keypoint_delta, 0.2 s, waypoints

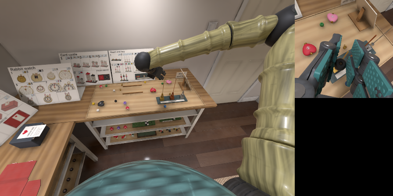R 88 383 596, 45 67 59, 79 1 -61, 19. Base. Head -7 45. Camera 651, 0 71 71, 100 0 0

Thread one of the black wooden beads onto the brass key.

R507501504504500497495500504 B500500500
